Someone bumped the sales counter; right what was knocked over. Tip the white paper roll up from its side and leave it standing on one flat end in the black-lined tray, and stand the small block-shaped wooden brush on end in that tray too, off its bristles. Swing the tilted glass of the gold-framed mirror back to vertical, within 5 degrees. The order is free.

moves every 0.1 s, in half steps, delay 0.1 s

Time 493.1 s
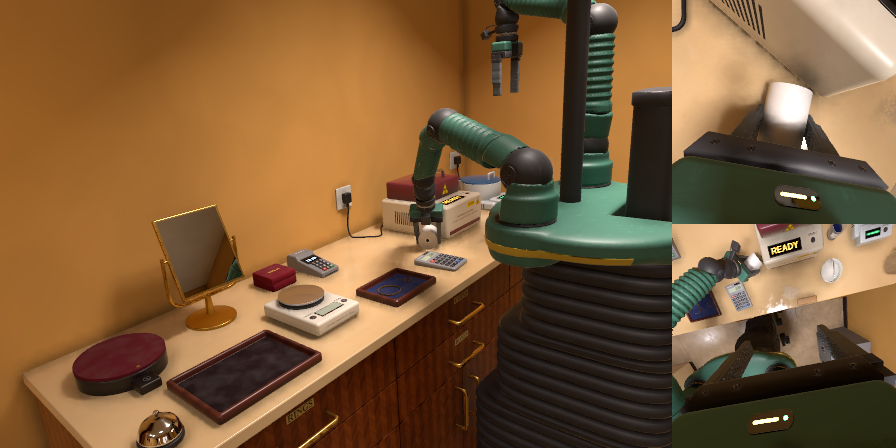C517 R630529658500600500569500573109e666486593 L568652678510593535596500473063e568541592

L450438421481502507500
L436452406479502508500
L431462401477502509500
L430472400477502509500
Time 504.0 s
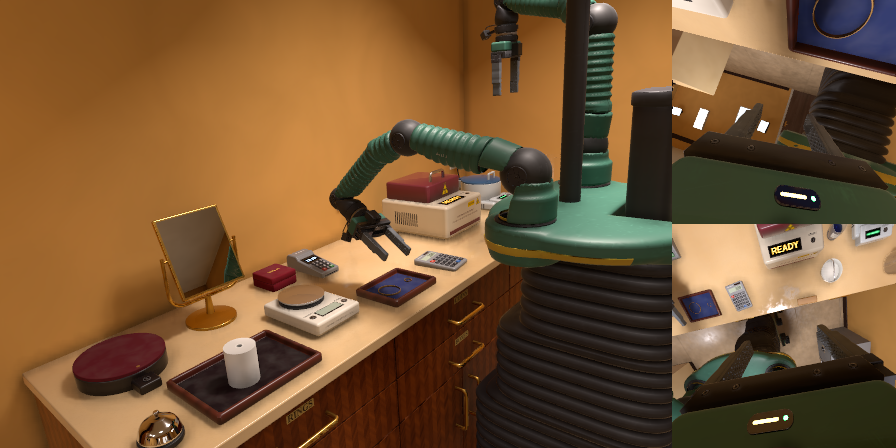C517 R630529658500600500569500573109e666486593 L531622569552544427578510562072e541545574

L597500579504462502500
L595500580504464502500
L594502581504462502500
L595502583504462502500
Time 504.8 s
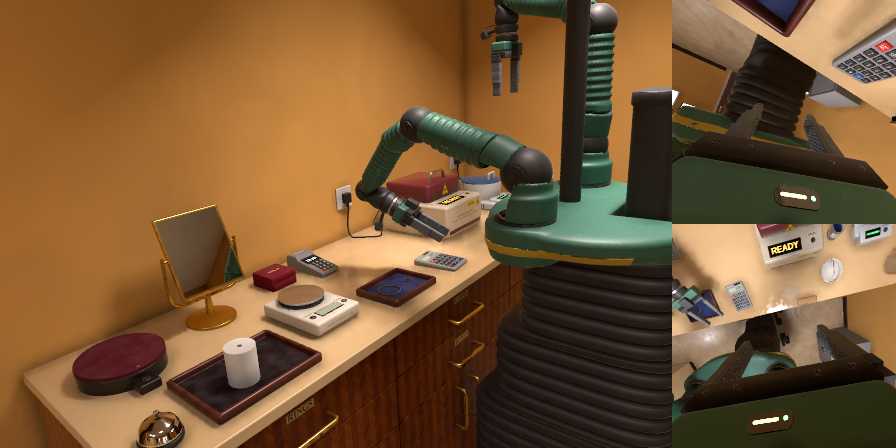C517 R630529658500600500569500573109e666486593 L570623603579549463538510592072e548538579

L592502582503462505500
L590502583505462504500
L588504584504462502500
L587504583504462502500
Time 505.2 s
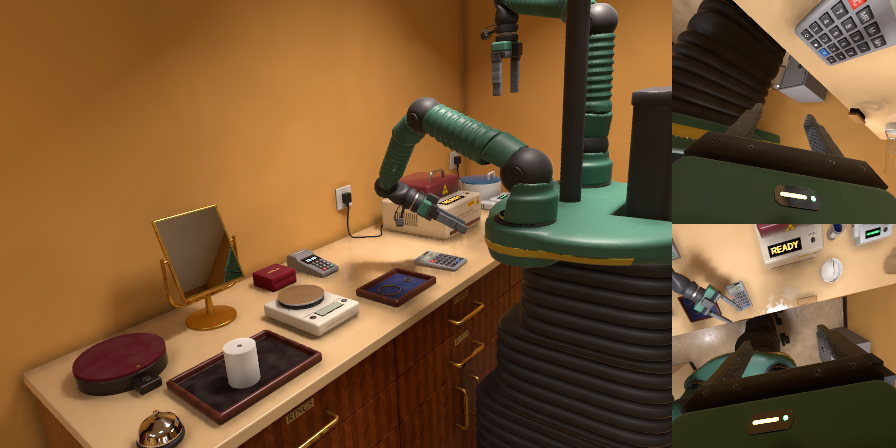C517 R630529658500600500569500573109e666486593 L589624620584551485513509599072e553533580

L586504581505462504500
L586506581503462505500
L586506581503462505500
L585506582505462504500
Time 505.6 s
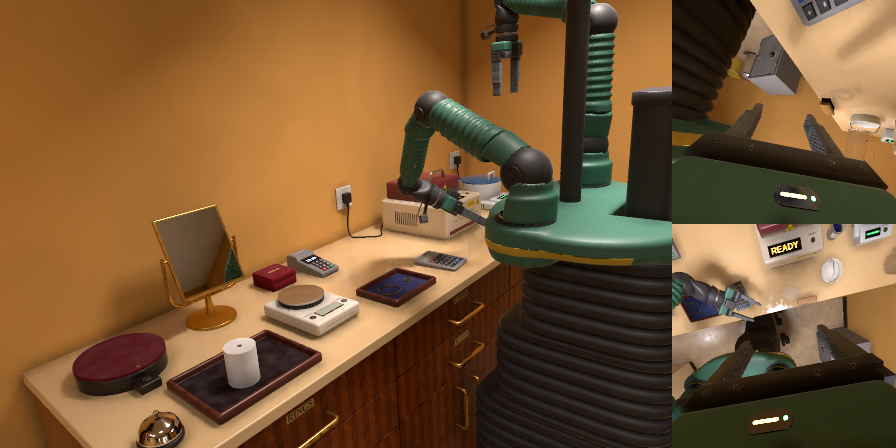C517 R630529658500600500569500573109e666486593 L609625640584553510484507598072e560529583

L584508580505462504500
L584512580502462503500
L582514581502462503500
L581516580503462505500
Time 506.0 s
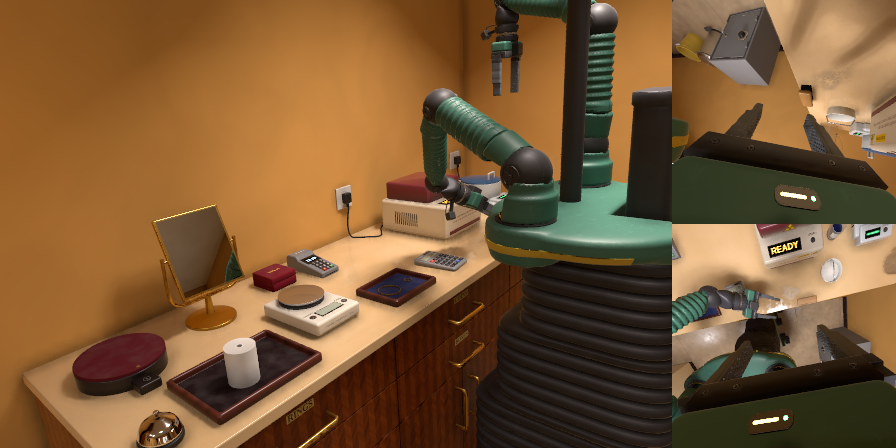C517 R630529658500600500569500573109e666486593 L625627655579554529463505593072e565529586

L576520576503464505500
L570526570505464504500
L560534560505468504500e504566526
L539544537500474504500e530546526
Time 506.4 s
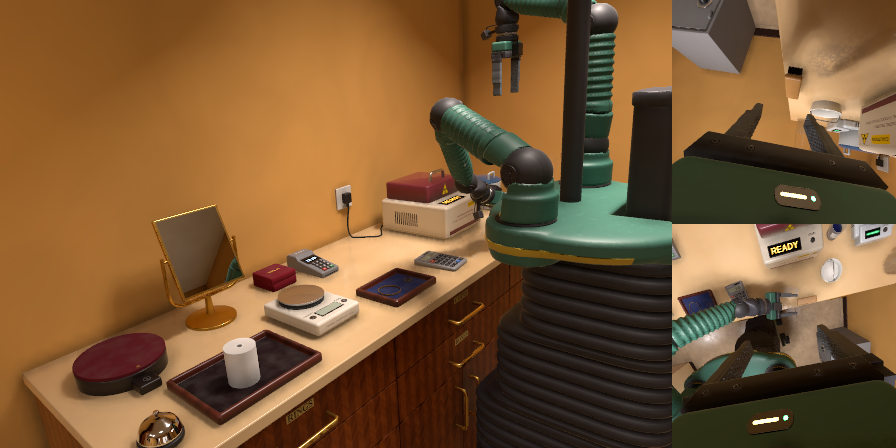C517 R630529658500600500569500573109e666486593 L644632674566555551439501579072e569541593

L521544523499480503500e547524523
L506528510501486502500e537510515
Le519498505
hold
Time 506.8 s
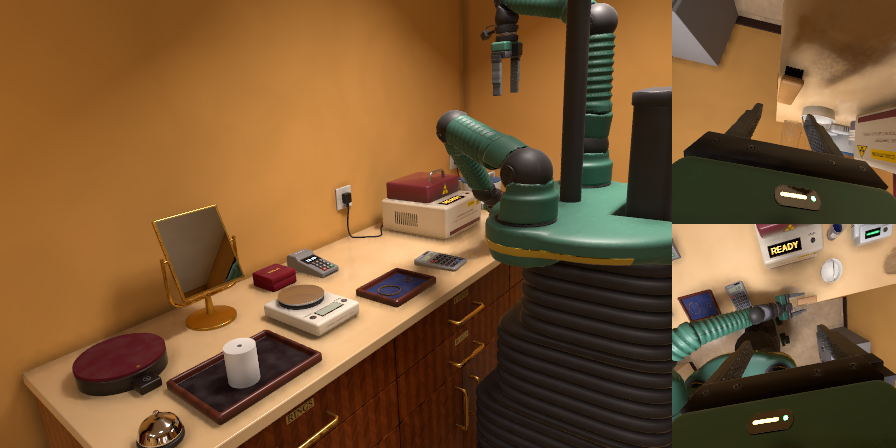C517 R630529658500600500569500573109e666486593 L648639678560556558430501572072e575544596

hold
hold
hold
hold
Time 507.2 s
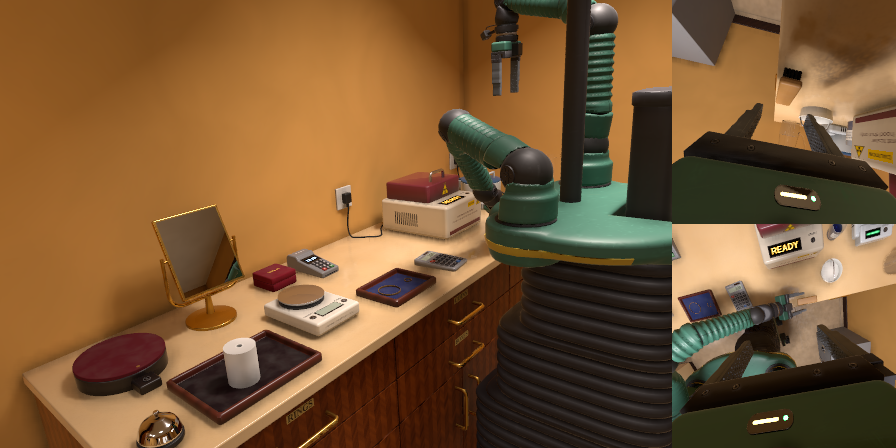C517 R630529658500600500569500573109e666486593 L648639678559556558430500571072e576544596

L500500496
L499500494
hold
hold
hold
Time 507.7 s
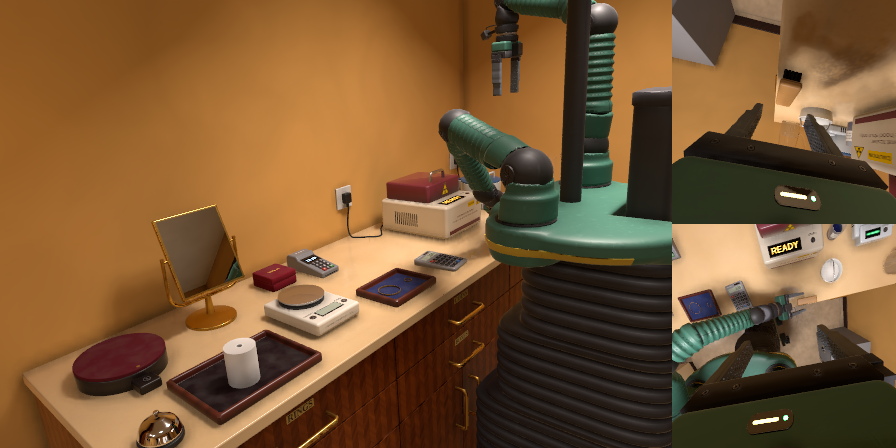C517 R630529658500600500569500573109e666486593 L648640678559556558430500571072e576544596

hold
Le483514499
L501498497e475518497
L504514502e486532504
L512532509
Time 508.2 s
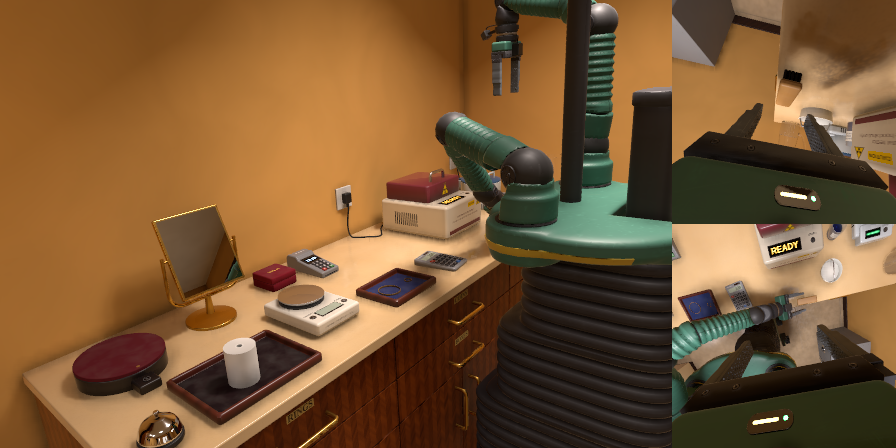C517 R630529658500600500569500573109e666486593 L648640678559556558429500571072e573545595

L517544513501502502500
L518544515
L516538511e504556507
L512528509
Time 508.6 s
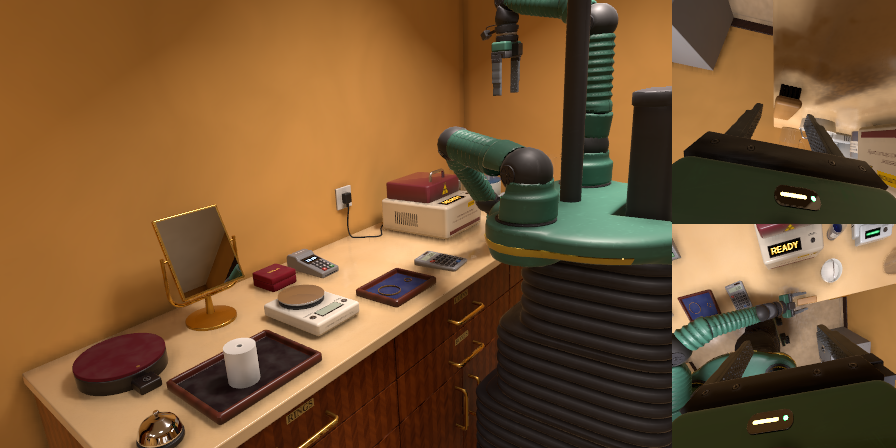C517 R630529658500600500569500573109e666486593 L651650681559556558430500572072e575556598

L505514504
L502502499
hold
L501496497500500500460
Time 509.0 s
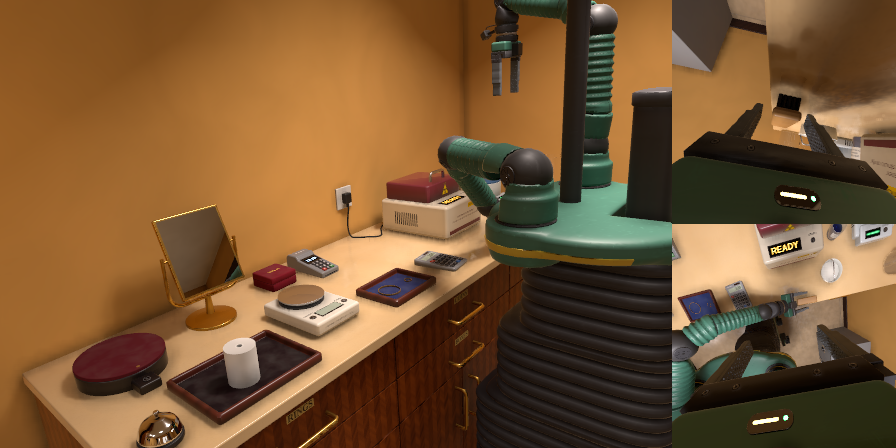C517 R630529658500600500569500573109e666486593 L652653683559556558430500572072e575562598

L501496497500500500460
L499496498500500500460
L501496497500500500460
L500498496500500500464
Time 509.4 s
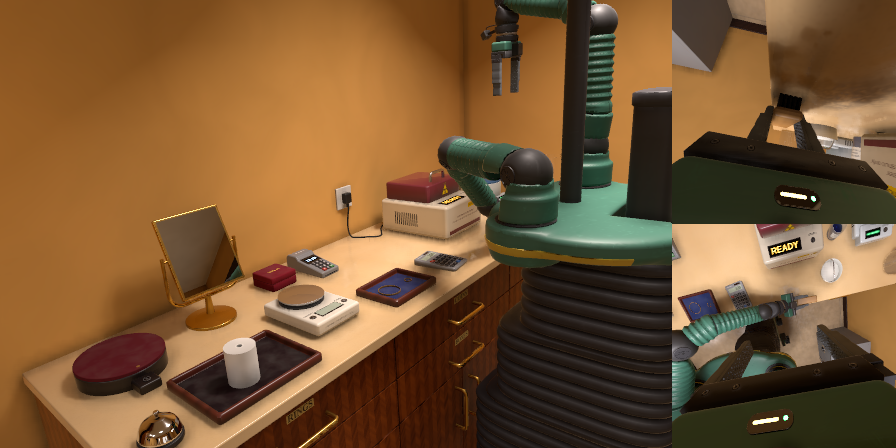C517 R630529658500600500569500573109e666486593 L652653683559556558430500572036e575562598

hold
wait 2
L496462493499502503500
L491426489500504507500
L475404478501510513500
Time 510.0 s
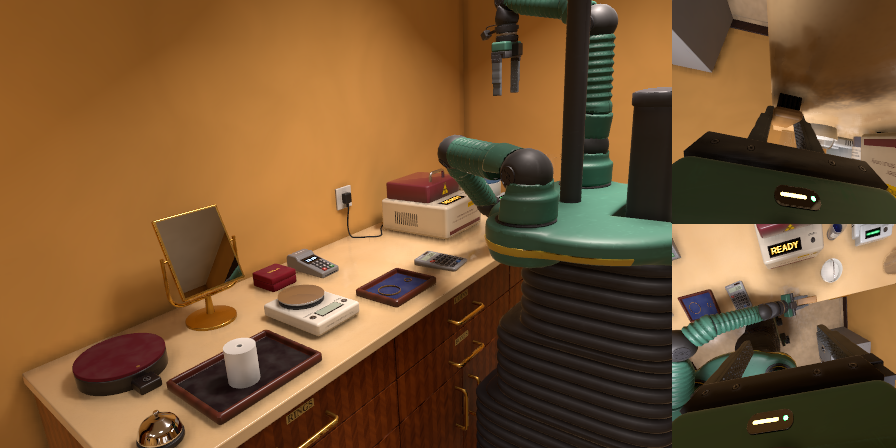C517 R630529658500600500569500573109e666486593 L652651682559557557431499572035e575559598

L458406462500514519500
L441416449500514519500
L429430440500514519500
L422444433500516519500e412464439
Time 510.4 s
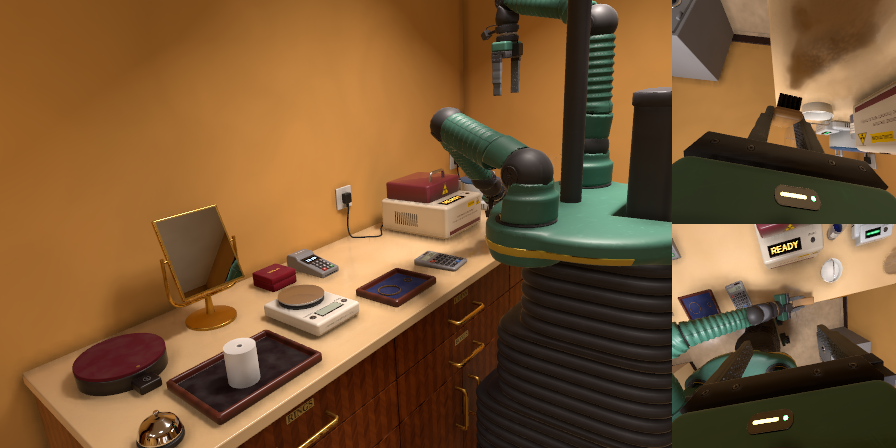C517 R630529658500600500569500573109e666486593 L644633676556564553436491577035e567540591

L417456429499516522500e411476434
L413464426499516522500e414486431
L410470428500516519500e420492425
L410474428500516519500e427496422
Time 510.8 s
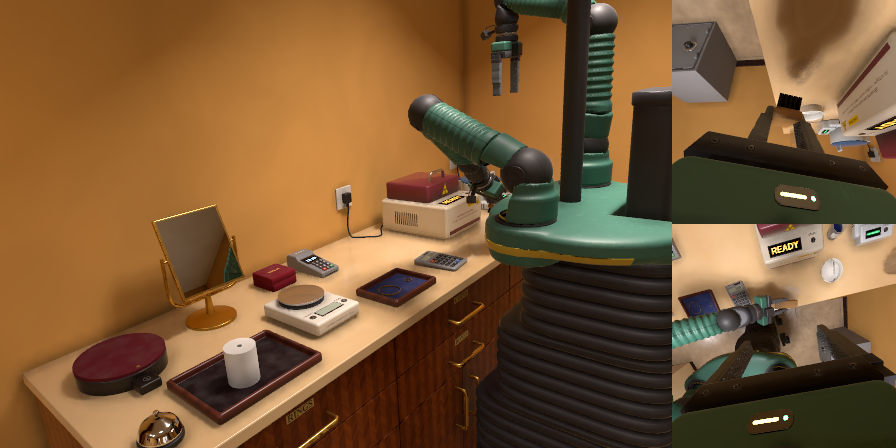C517 R630529658500600500569500573109e666486593 L626623662550572548446482583035e551531578

L412478427498516520500e435496420
L409480427498516520500
L409482427500516519500
L406486426501514521500
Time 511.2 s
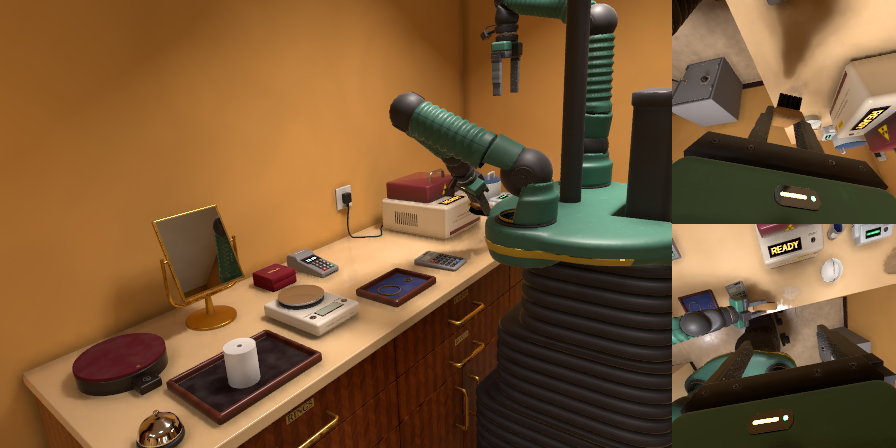C517 R630529658500600500569500573109e666486593 L607619647545579543459476588035e538529560

L406488426499514522500
L407488428498516520500e472496414
L407490428498516520500
L404492427498514520500
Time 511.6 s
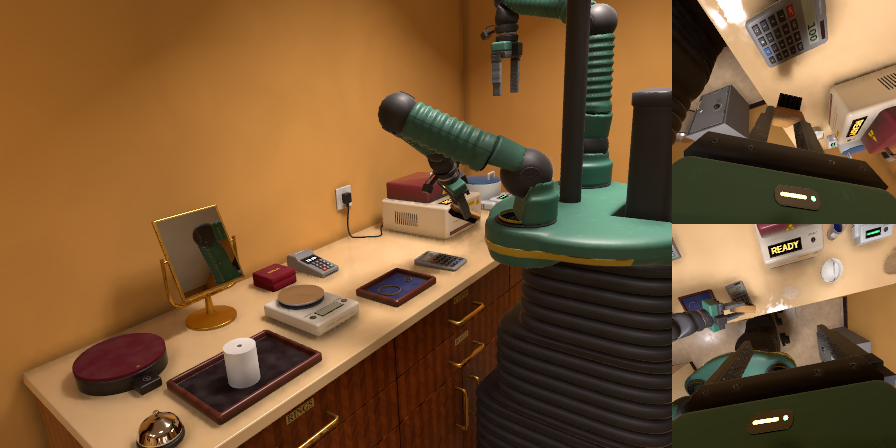C517 R630529658500600500569500573109e666486593 L587617632537585538472471591035e530527541

L404492427499514522500
L406492426499514522500
L407494428498514520500
L405494429498514520500
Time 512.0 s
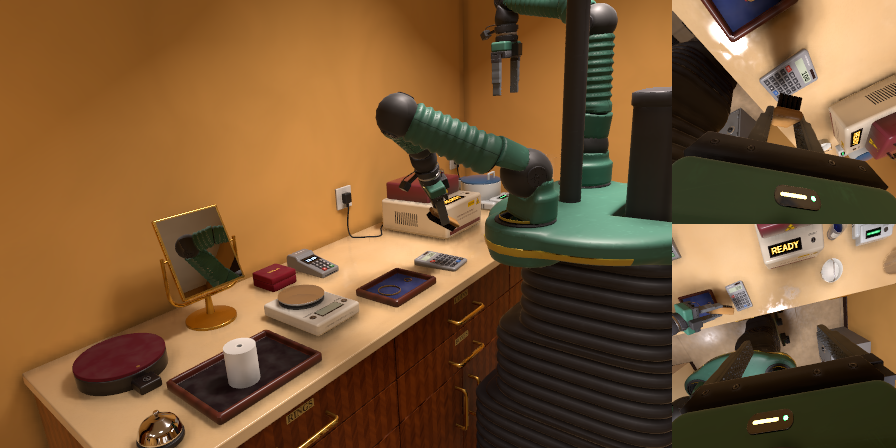C517 R630529658500600500569500573109e666486593 L567615617528589535486468594035e528527522

L405494429499514522500e511500421
L404496427499514522500e516500425
L404498427499514522500e518504429
L405498429499514522500e520508432
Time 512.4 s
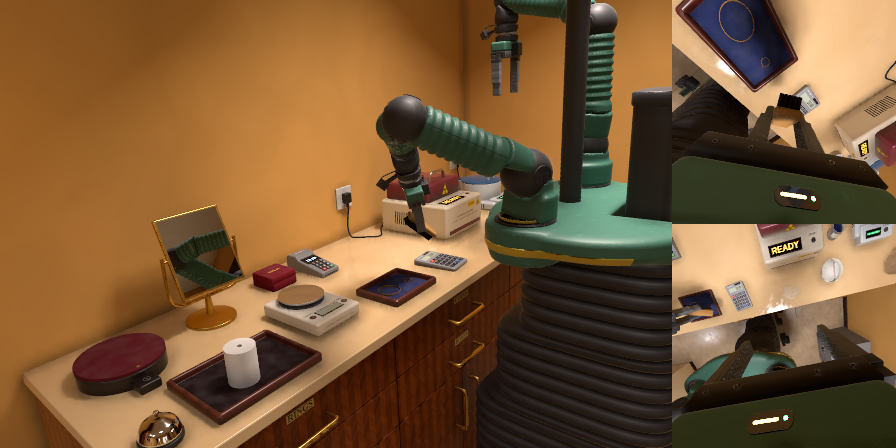C517 R630529657500600500569500573109e666486593 L547615602518593533500467594035e530528505

L405496429499514522500e522508435
L404496430499514522500e522510440
L405498429499514522500e522512444
L405500429499514522500
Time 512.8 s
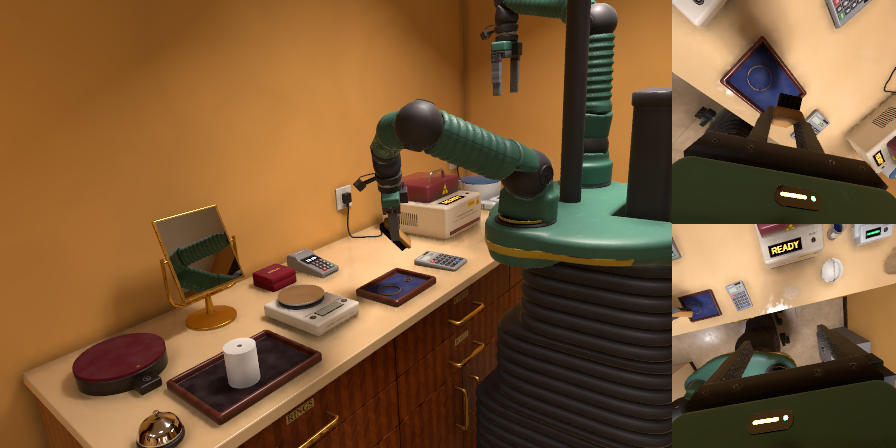C517 R630529657500600500569500573109e666486593 L527615587507595531514468594035e534530490

L405500429499514522500
L404500427499514522500
L405500429499512522500
L407502430499512522500
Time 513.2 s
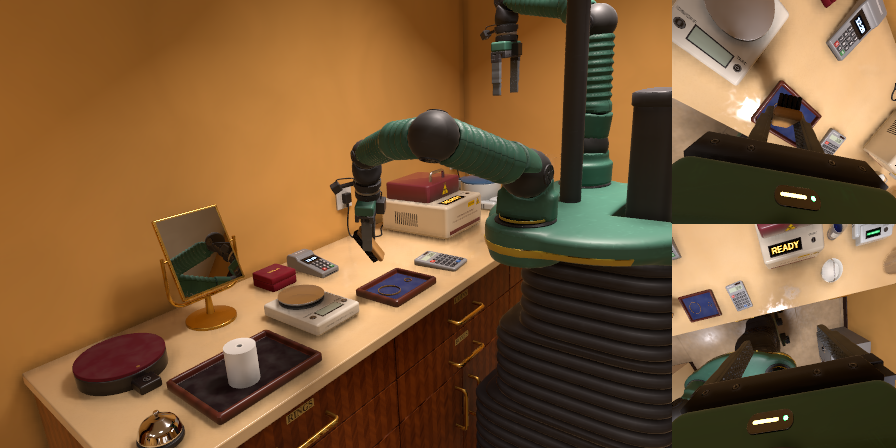C517 R629529657500600500569500573109e666486593 L507615571497595531529471591035e539535480

L407502430499514522500
L407504430499514522500
L407504430499512522500
L407506430499512522500
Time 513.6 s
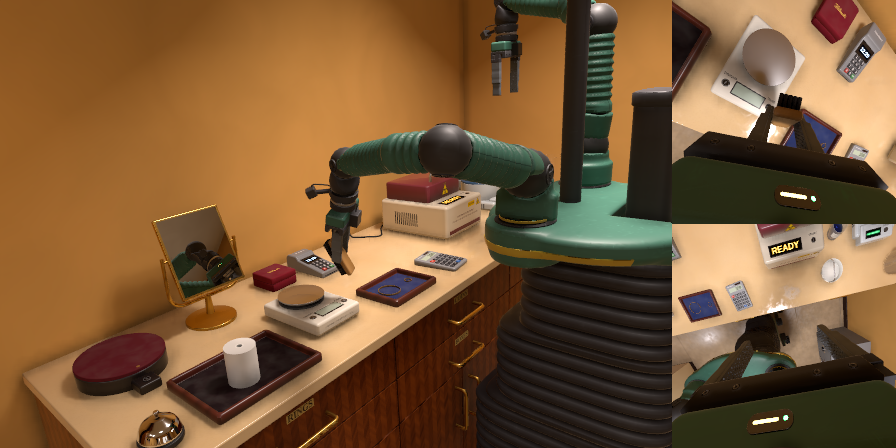C517 R629529657500600500569500573109e666486593 L485617555485594532543477587035e543542471

L408506432499514522500
L408508432500514523500
L412510436499512522500e501552486
L438508456499508517500e496606486
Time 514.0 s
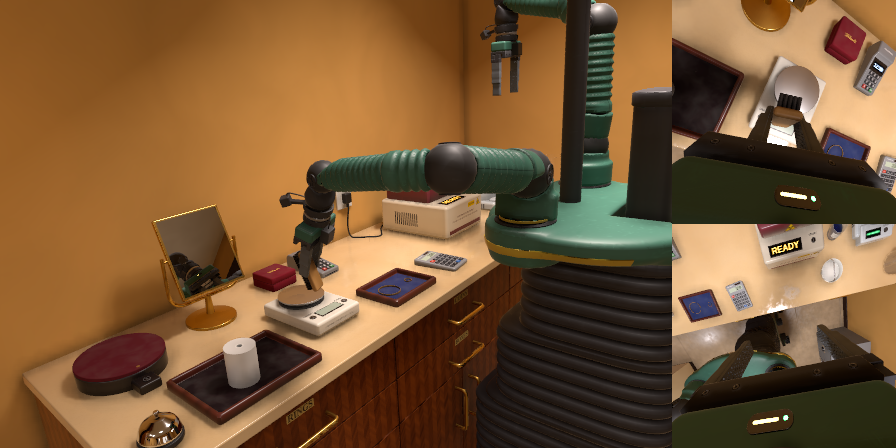C517 R629529657500600500569500573109e666486593 L467619542476591534554483583035e543548469

L470502478e495602491
L491500489e501552497
Le500514500
hold
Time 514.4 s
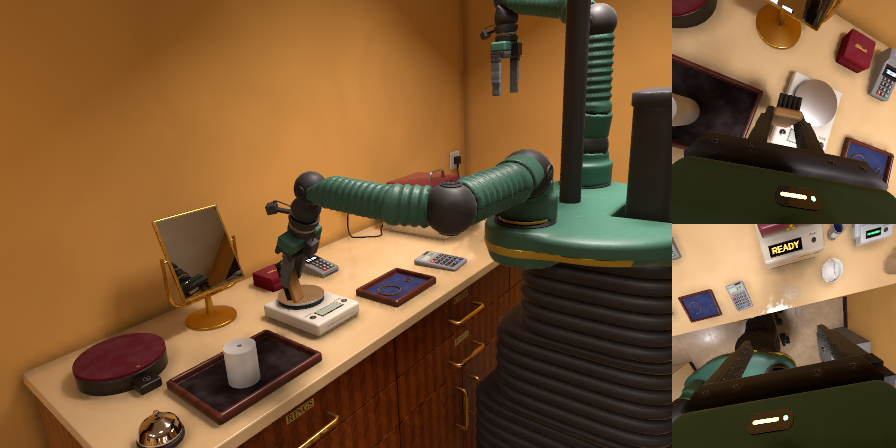C517 R629529657500600500569500573109e666486593 L458621535471589535558487581035e542565467

hold
hold
L503496501
hold
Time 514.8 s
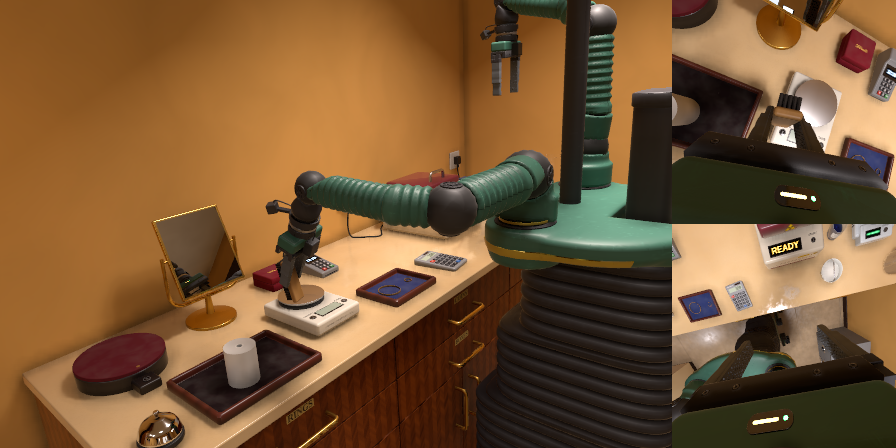C517 R629529657500600500569500573109e666487594 L459621536471589534558488581035e542565467

hold
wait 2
L505494504
hold
hold
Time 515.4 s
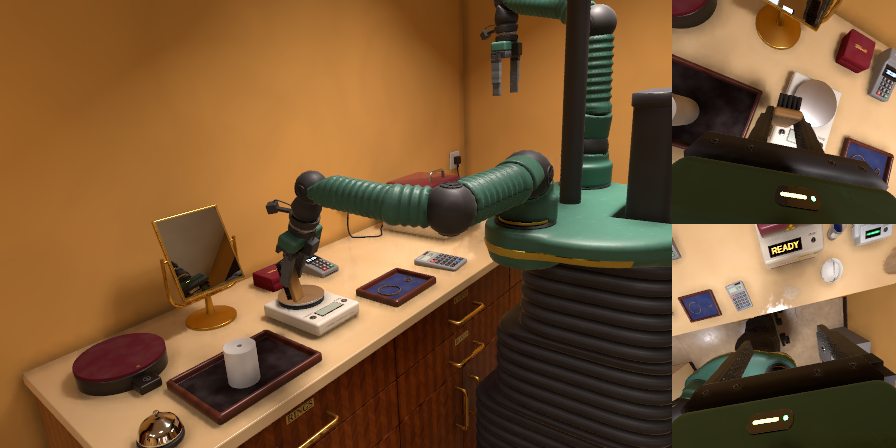C517 R629529657500600500569500573109e666487593 L459621536471589534558488581035e542565467

hold
L504496500
L505496501 B500501500
L507496503 B500502500
L508496505 B500504500
L509496506 B500505500
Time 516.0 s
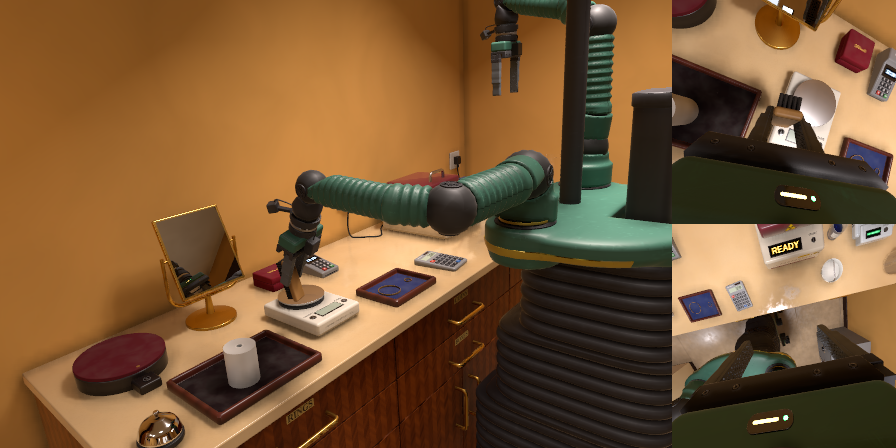C517 R629529657500600500569500573109e666487593 L459620536471589534558488581035e542565467

L509496506 B500506500
L512496509 B500506500
L513496511 B500507500
L516496511 B500509500
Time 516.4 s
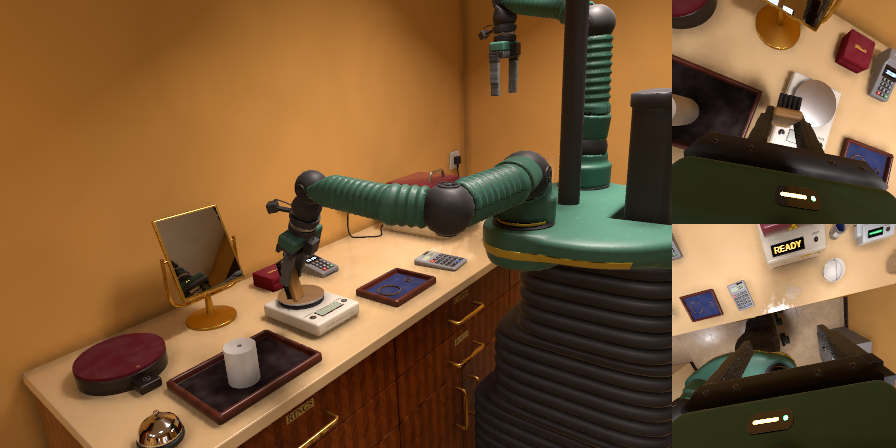C517 R627529655500600500569500573109e664487591 L459621536471589534558488581035e541564465

L518496515 B500510500
L517496516 B500510500
L518496517 B500511500
L520496518 B500512500
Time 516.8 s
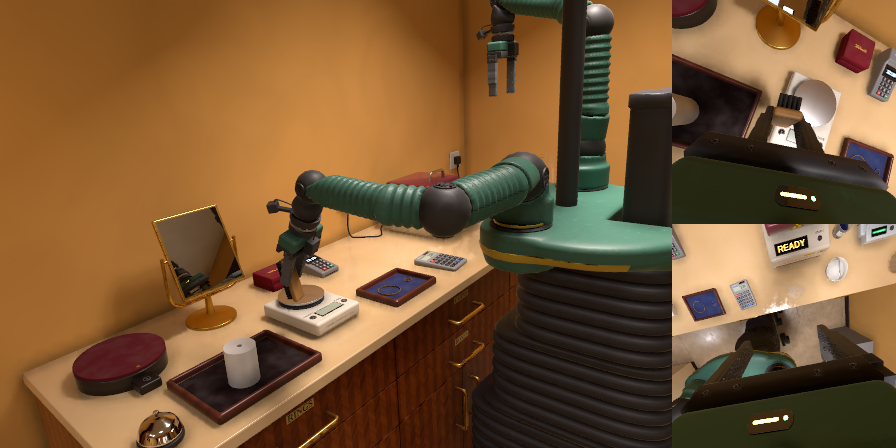C517 R625529652500600500569500573109e661487588 L459620536471589534558488581035e538564462

L523496519 B500513500
L523496519 B500514500
L523496519 B500514500
L524496521e498504501 B500515500
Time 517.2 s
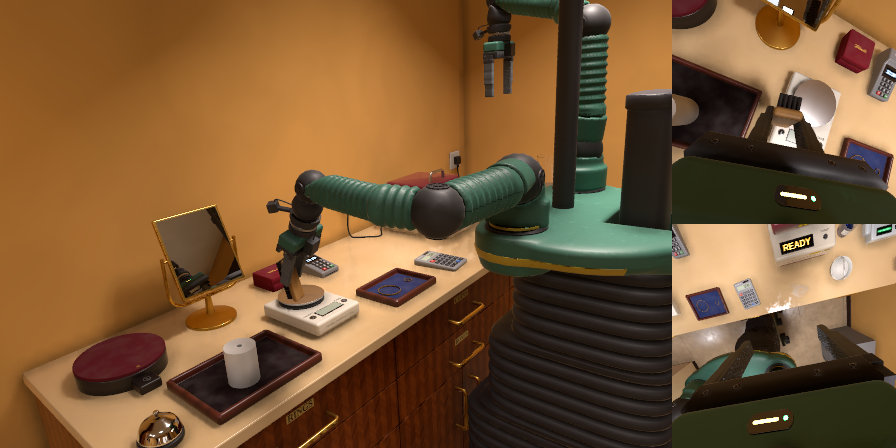C517 R621529648500600500569500573109e657487584 L459620536471589534558488581035e534563457

L523496523 B500515500
L524496525 B500516500
L526496524 B500516500
L529496525 B500516500
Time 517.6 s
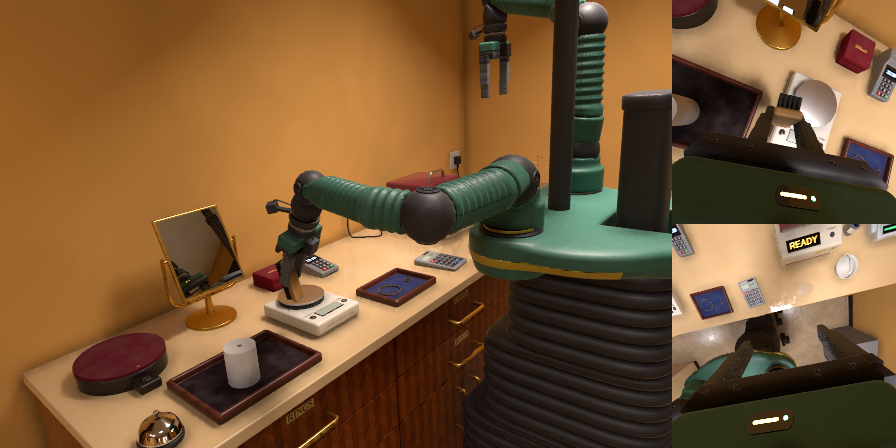C517 R616529643500600500569500573109e653486579 L459621536471589534557488581035e529563453

L526496524 B500516500
L527496526 B500517500
L527496526 B500517500
L526496524 B500517500
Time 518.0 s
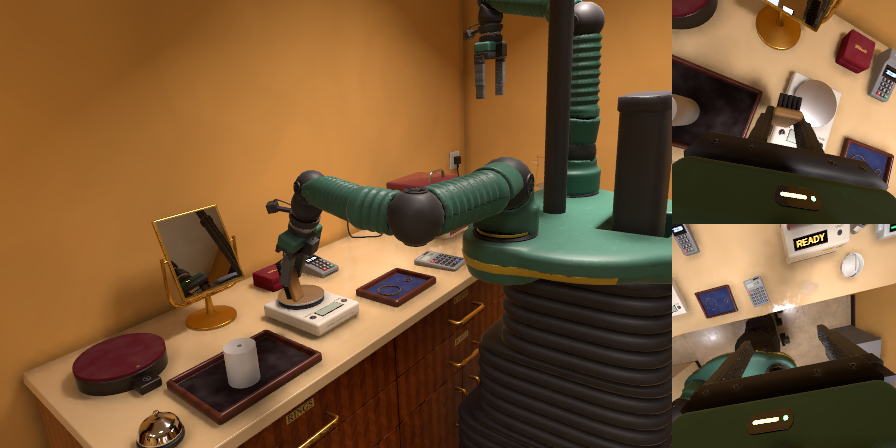C517 R611529638500600500569500573109e648486574 L459620536471589534558488581035e523562448

L526496524e494500506 B500517500
L527496526e492506507 B500516500
L526496524e492502510 B500516500
L526494524 B500516500
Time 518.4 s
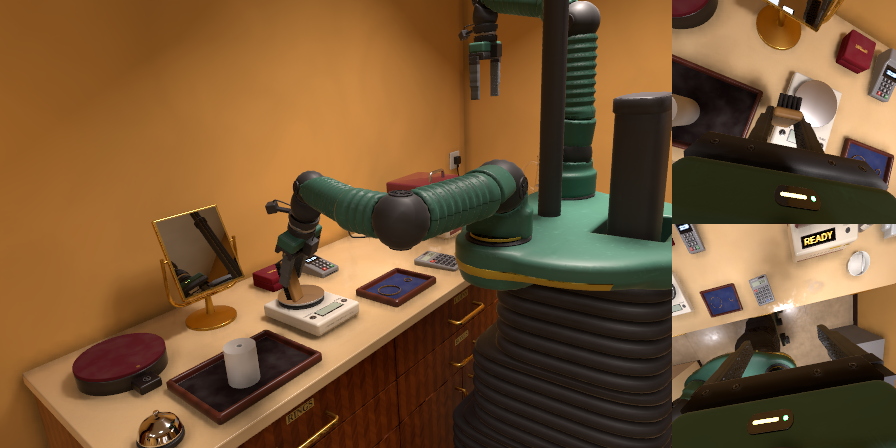C517 R606529632500600500569500573109e643486568 L458621536471589534558488581035e517562444

L526496524 B500516500
L525494522 B500515500
L525496522 B500514500
L524496521 B500514500
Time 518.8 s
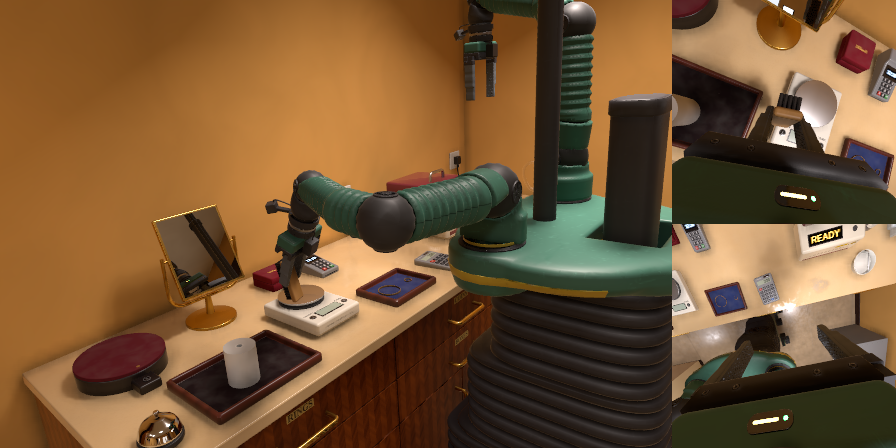C517 R601529627500600500569500573109e638487563 L458620536471589534558488581035e510560441

L521496520 B500513500
L521496520 B500513500
L520496518 B500512500
L519496516e492504510 B500511500
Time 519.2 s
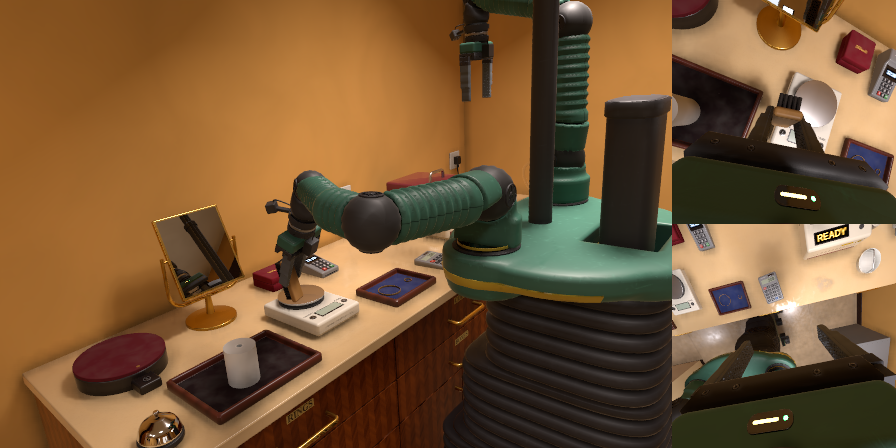C517 R597529623500600500569500573109e634487559 L458620536471589534558488581035e505559439

L518498515 B500510500
L517496516 B500509500
L514496512 B500508500
L513496511 B500508500
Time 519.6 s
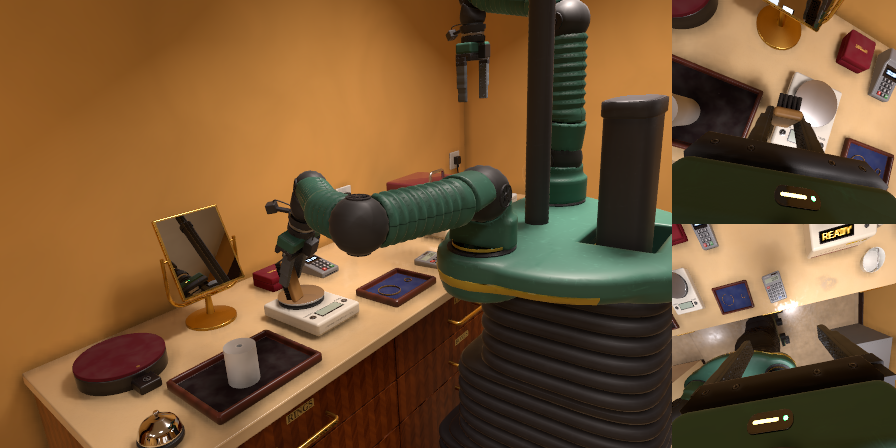C517 R594529619500600500569500573109e631486555 L458621536471589534558488581035e500560437

L512496509 B500507500
L511496507 B500505500
L509496506 B500504500
L509496506 B500503500
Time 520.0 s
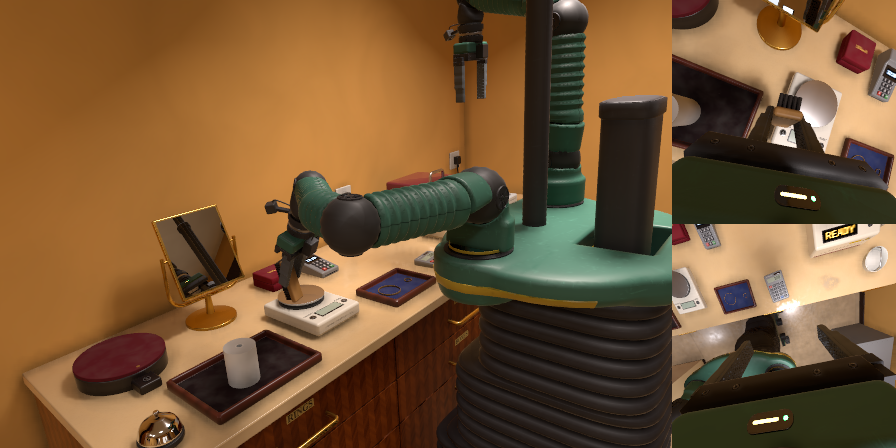C517 R592529617500600500569500573109e629486553 L458620535471589534558488581035e497559436

hold
B500501500
hold
hold
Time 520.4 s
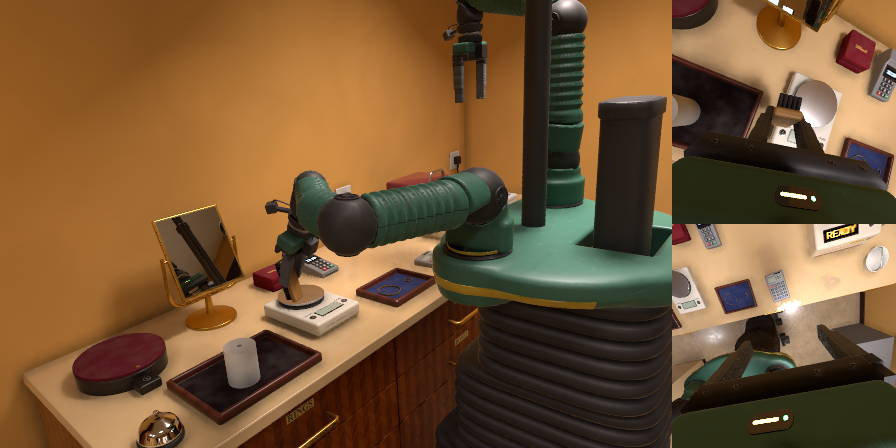C517 R591529617500600500569500573109e628486553 L458620535471589534558488581035e496559436

hold
L476510479500504507500
L447522459499510514500
L429532447501512518500e530532461
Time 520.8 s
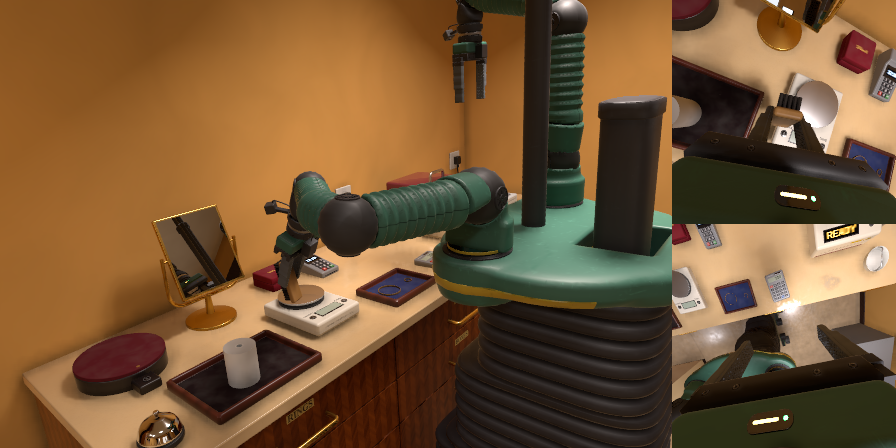C517 R591529617500600500569500573109e628486552 L456621534470589534559489580035e497559435

L424540443501512521500e530542465
L432548450501512521500
L449550463500510516500
L473546479499506510500
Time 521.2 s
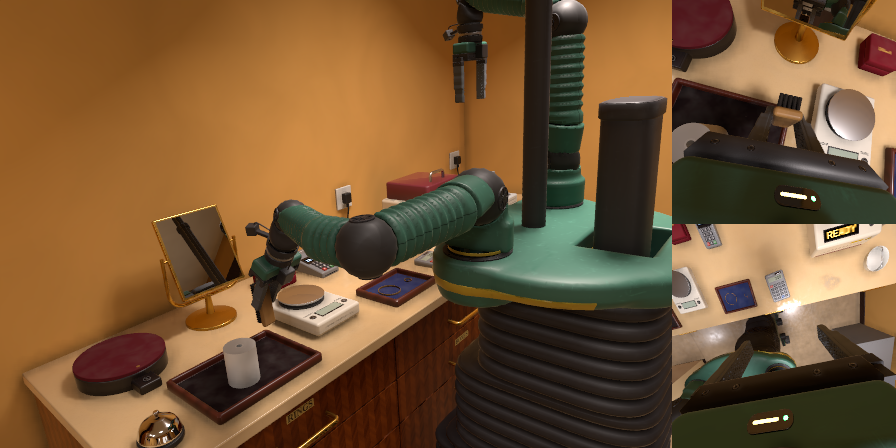C517 R591529616500600500569500573109e628486553 L441631523462584538567497574035e503567428

L489538490
L499520498
L503504501e501514502
Le503510498
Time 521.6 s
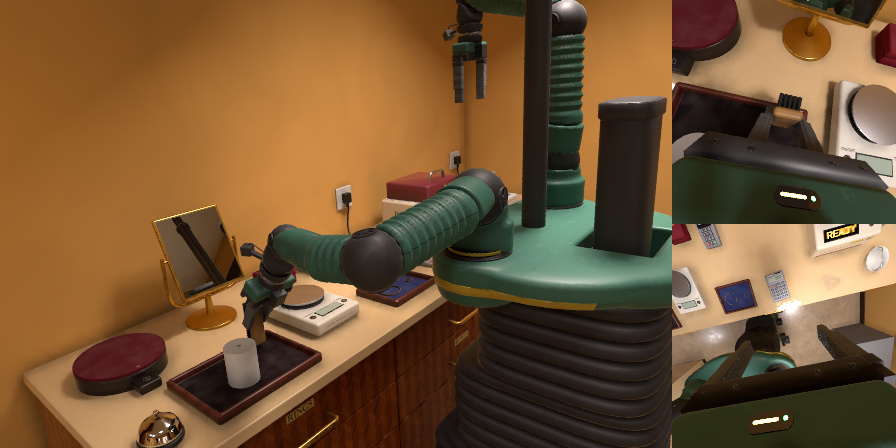C517 R591529617500600500569500573109e628486553 L437639520459583539569500572035e504571427

hold
hold
L503498501
L504502502503498501500
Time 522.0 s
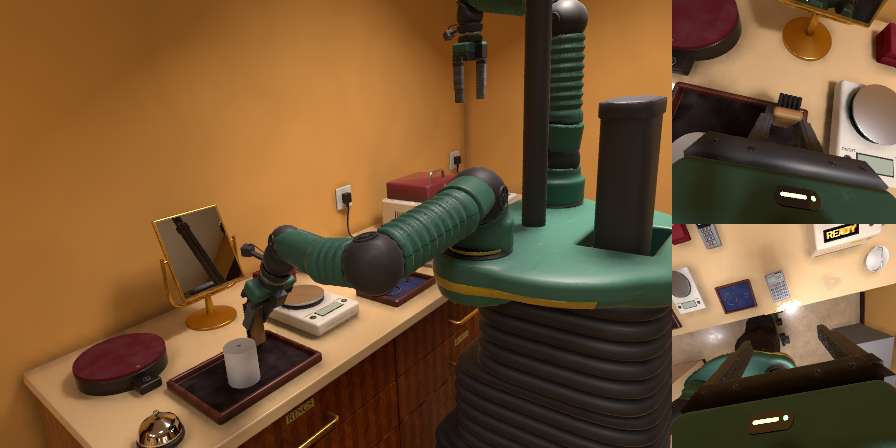C517 R591529617500600500569500573109e628486553 L437639520459583539569500572035e504572427

L502504503
L499502505
L495502508
L495502508
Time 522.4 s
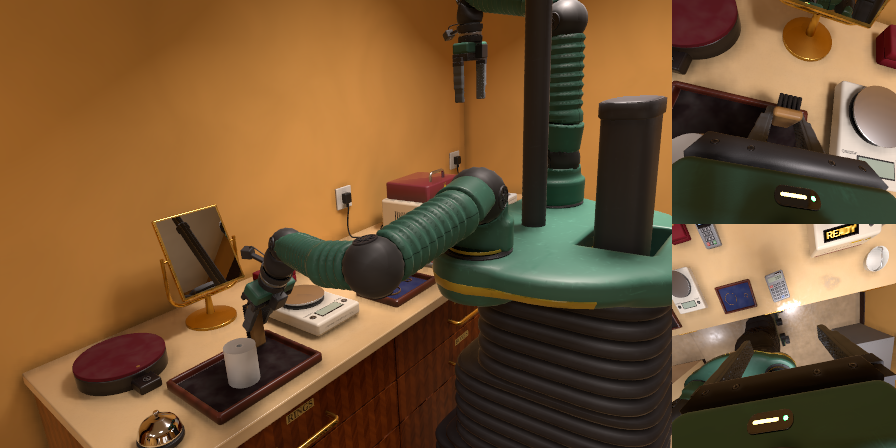C517 R591529617500600500569500573109e628486553 L436641521459582539568499573035e504574427

L496502505
L498502504
L499504503
L504496500
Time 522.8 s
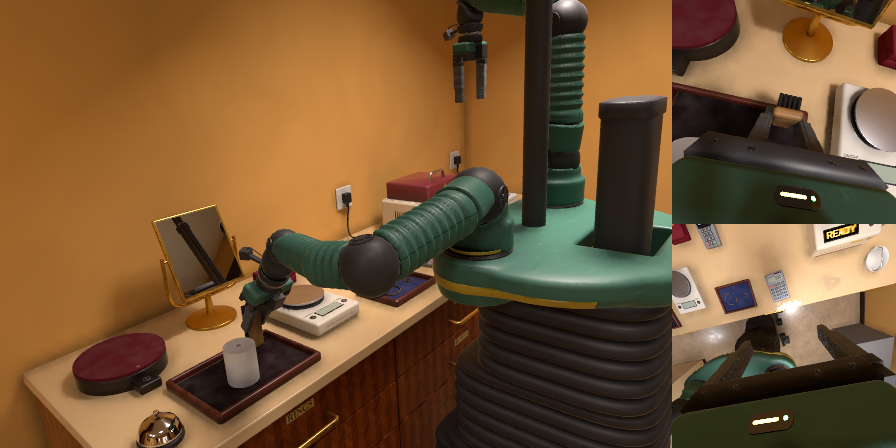C517 R591529617500600500569500573109e628486553 L435642522459582539568500573035e503574429

hold
hold
hold
hold
hold
